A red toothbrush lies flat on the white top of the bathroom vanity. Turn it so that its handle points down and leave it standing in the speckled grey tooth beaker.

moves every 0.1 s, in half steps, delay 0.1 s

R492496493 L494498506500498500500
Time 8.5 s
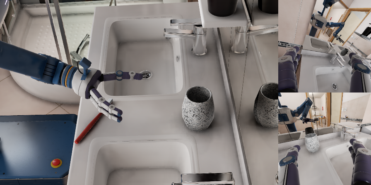C544 R481697452593514466465502406126t500425646i512574647m488574647e382628435 L492669611589515457466460415126t500575645i512426647m488426647e377610664

hold
hold
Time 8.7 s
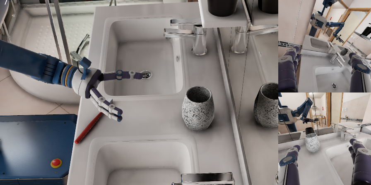C544 R481697452593514465465501406126t500425646i512574647m488574647e382628435 L492669612590515459467460414126t500575645i512426647m488426647e377609663

hold
R493498492
hold
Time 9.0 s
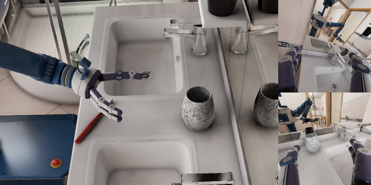C544 R481697452593514465465501406126t500425646i512574647m488574647e382628435 L492669612590515459467460414126t500575645i512426647m488426647e377609663

hold
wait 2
R491498495499500502500t500501500i500499500m500499500
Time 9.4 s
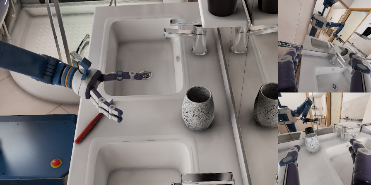C544 R481697451593514465465501406126t500425646i512574647m488574647e382628435 L492669612590515459468460414126t500575645i512426647m488426647e377609663

R492502498496496511500t500512500i500488500m500488500
R495506502492492523500
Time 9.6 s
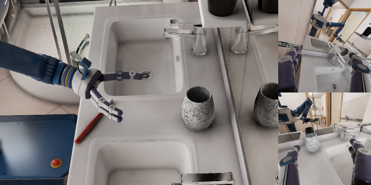C544 R481697452593514465465501406126t500425646i512573647m488573647e383628435 L492669612590515459468460414126t500575645i512426647m488426647e377609663

R494508506490490531500t500511499i500489499m500489499
R493510508488488534500t500507499i500490499m500490499
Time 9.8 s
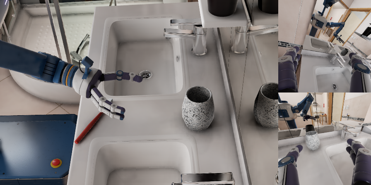C544 R482698453592521467467496406112t500434646i512564647m488564647e381628435 L492669612590515459467460414126t500575645i512426647m488426647e377609663

R492512507488486534500t500506500i500489500m500489500 L492498507
R490512506488484534500t500506500i500488500m500488500
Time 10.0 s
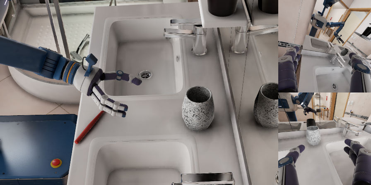C544 R482700454590530470472488405103t500439645i512559647m488559647e379625436 L492669612590515459467460414126t500575645i512426647m488426647e377609663

R486510504488484534500t500506500i500488499m500488499
R485510503488484534500t500507500i500488495m500488495
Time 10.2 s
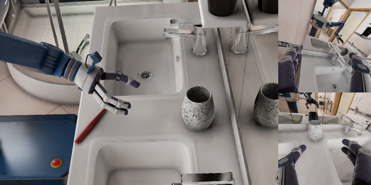C544 R482702456588540474480481404092t500442646i512552647m488552647e377624436 L492669612590515459467460414126t500575645i512426647m488426647e377609663

R483510502489482535500t500508500i500488489m500488489
R480510503489480535500t500509500i500487486m500487486
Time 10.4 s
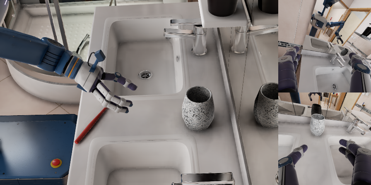C544 R481704457584550477488475404080t500446646i512544645m488544645e376621437 L492669612590515459467460414126t500575645i512426647m488426647e377609663

R478510502489480533500t500509496i500489489m500489489
R477510501489480533500t500509492i500497494m500497494
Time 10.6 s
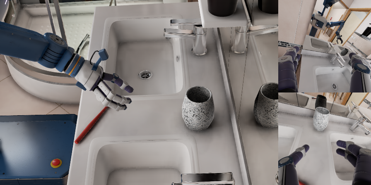C544 R480705458578560481499471404067t500451646i512535637m488535637e375620438 L492669612590515459467460414126t500575645i512426647m488426647e377609663

R476510502489478533500t500509489i500497498m500497498
R475512504489478533500t500512487i500498499m500498499
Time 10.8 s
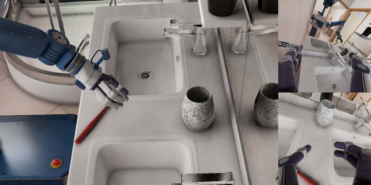C544 R478707459572568484509467406055t500458642i512530631m488530631e374618439 L492669612590515459467460414126t500575645i512426647m488426647e377609663

R472514505490476534500t500510493i500498499m500498499
R469514506490476534500t500506501i500494498m500494498
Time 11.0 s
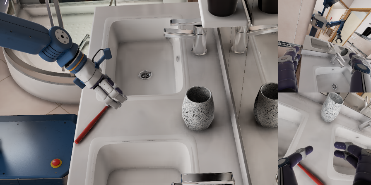C544 R476709460565575487521465409048t500464635i512529631m488529631e375615441 L492669612590515459468460414126t500575645i512426647m488426647e377609663

R468512505491476532500t500497503i500499500m500499500
R465514505491474532500t500499498
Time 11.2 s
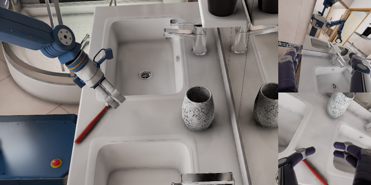C544 R473710461557582490533466412041t500470632i512528630m488528630e375613444 L492669612590515459468460414126t500575645i512426647m488426647e377609663

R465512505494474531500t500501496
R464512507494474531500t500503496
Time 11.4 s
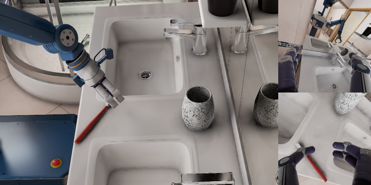C544 R471712462548587492545468417042t500468633i512527630m488527630e377611446 L492669612590515459468460414126t500575645i512426647m488426647e377609663

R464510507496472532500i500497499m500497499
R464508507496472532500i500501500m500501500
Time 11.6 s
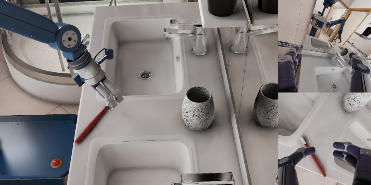C544 R468713464539592494556471422041t500470630i512527630m488527630e378610449 L492669612590515459468460414126t500575645i512426647m488426647e377609663

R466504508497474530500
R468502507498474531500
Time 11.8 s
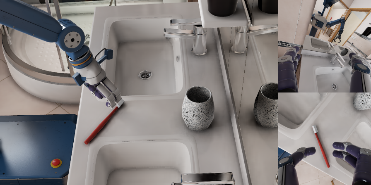C544 R465714465529596496566477429039t500470630i512526630m488526630e381608452 L492669612590515459468460414126t500575645i512426647m488426647e377609663

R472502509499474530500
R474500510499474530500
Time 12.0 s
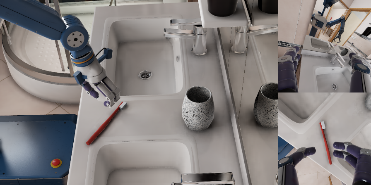C544 R463714466522598497573482434040t500470630i512528630m488528630e383607455 L492669612590515459468460414126t500575645i512426647m488426647e377609663

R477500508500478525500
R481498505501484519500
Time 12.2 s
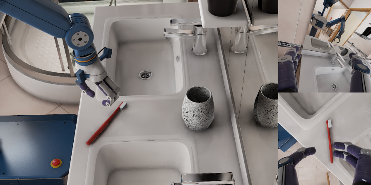C544 R460715467511599499580490441040t500470629i512528630m488528630e387606459 L492669612590515459468460414126t500575645i512426647m488426647e377609663

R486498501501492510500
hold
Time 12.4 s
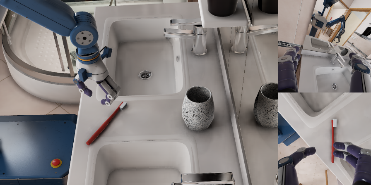C544 R459715468503600499585497447041t500470629i512528630m488528630e389606462 L492669612590515459468460414126t500575645i512426647m488426647e377609663

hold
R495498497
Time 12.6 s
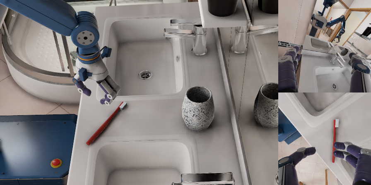C544 R458715469500600500586500449041t500470629i512528630m488528630e389606462 L492669612590515459468460414126t500575645i512426647m488426647e377609663

R498500499t500505500i500495500m500495500
R519506506498502499500
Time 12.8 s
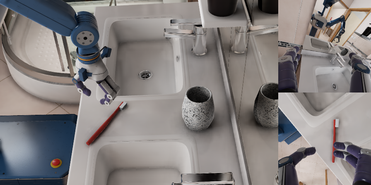C544 R458715469500600500586500449041t500470629i512528630m488528630e389606462 L492669612590515459467460414126t500575645i512426647m488426647e377609663

R541516516497502496500t500505500
R552532522496502495500t500503500i500496500m500496500
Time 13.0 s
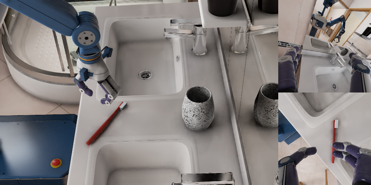C544 R460715469500600500586500449034t500474630i512525630m488525630e391606464 L492669612590515459467460414126t500575645i512426647m488426647e377609663

R548544520497502494500
R530544512498502495500t500498500i500499500m500499500
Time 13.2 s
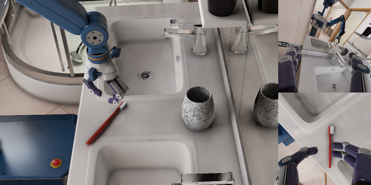C544 R466718472502600498586498448030t500476630i512523630m488523630e398607470 L492669612590515459468460414126t500575645i512426647m488426647e377609663

R510536503t500502498i500497499m500497499
R498526499499502497500t500500499i500499500m500499500
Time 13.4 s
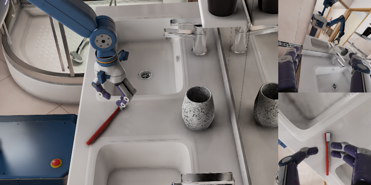C544 R470723473503600497585496448029t500476630i512522630m488522630e403610474 L492669612590515459468460414126t500575645i512426647m488426647e377609663

R497520498t500504498i500496499m500496499
Rt500501501i500501501m500501501
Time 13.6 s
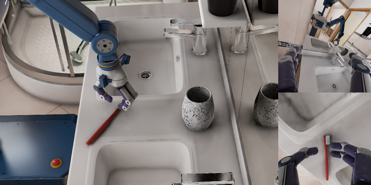C544 R471727473504600497585495448027t500477628i512520630m488520630e405611474 L492669612590515459468460414126t500575645i512426647m488426647e377609663

hold
R495498497
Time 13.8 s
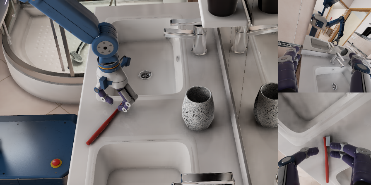C544 R471728473504600497585495447024t500478628i512519630m488519630e406612475 L492669612590515459468460414126t500575645i512426647m488426647e377609663

hold
hold
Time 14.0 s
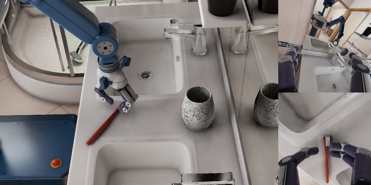C544 R471728473504600497585495447026t500478629i512521631m488521631e405612475 L492669612590515459467460414126t500575645i512426647m488426647e377609663

hold
hold
R492496498
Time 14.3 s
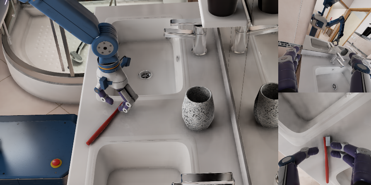C544 R471728473504600497585495447027t500478629i512521631m488521631e405612474 L492669612590515459468460414126t500575645i512426647m488426647e377609663

R490496497
hold
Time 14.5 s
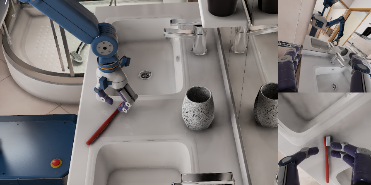C544 R471728473504600497585495447027t500478629i512521631m488521631e405612474 L492669612590515459468460414126t500575645i512426647m488426647e377609663

hold
hold
R503490502497500496500
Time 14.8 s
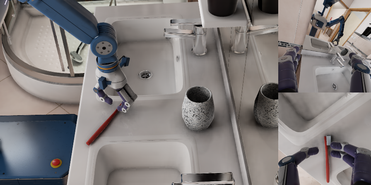C544 R470728473504600497585495447027t500478629i512521631m488521631e405612474 L492669612590515459467460414126t500575645i512426647m488426647e377609663

R508484507495500493500
R505496507
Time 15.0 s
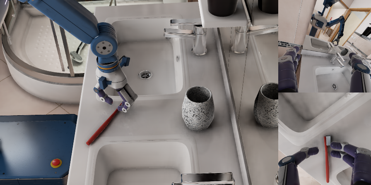C544 R471727474505600497585494447027t500478629i512521631m488521631e405612475 L492669612590515459468460414126t500575645i512426647m488426647e377609663

R501510503
R498512499
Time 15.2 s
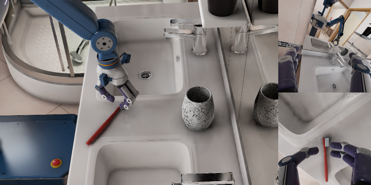C544 R472726474507600495585491448027t500478629i512521631m488521631e405611477 L492669612590515459468460414126t500575645i512426647m488426647e377609663

hold
R495500497
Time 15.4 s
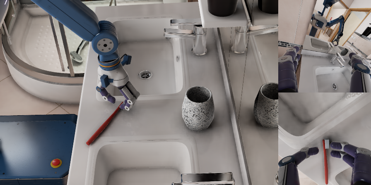C544 R472728475507600495585491448027t500478629i512521631m488521631e406612477 L492669612590515459468460414126t500575645i512426647m488426647e377609663

hold
Rt500505500i500495500m500495500
